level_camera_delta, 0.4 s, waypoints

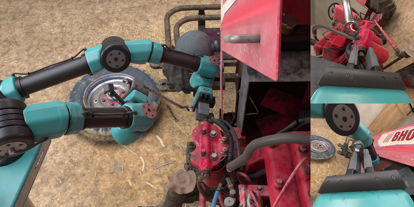R -139 878 890, 9 2 100, 64 -76 -4, 12. L 82 1070 904, -8 0 -100, -31 95 3, 23. Camera 1972, -6 74 67, 100 9 0

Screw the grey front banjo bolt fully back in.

R500500500500500500488 L504494500505500564477
